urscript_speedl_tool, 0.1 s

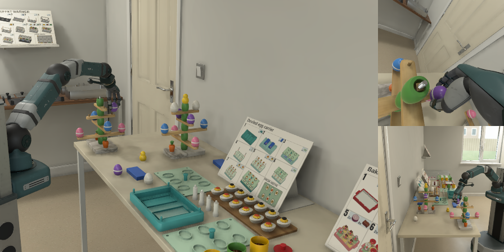R -389 519 2193, 0 100 -1, 34 1 94, 32, tips 15 22 124, 22 68 126, 4 70 125. Base. Camera 745, 1 27 96, 100 -3 0

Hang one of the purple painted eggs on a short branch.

speedl(in_tool([0.016, 0.010, -0.005, 0.00, 0.00, 0.00]), a=5)
rq_move(209)
set_thumb([0.000, 0.000, 0.000])
set_index([0.000, 0.000, 0.000])
set_middle([0.000, 0.000, 0.000])
set_base([0.000, 0.000, 0.00])
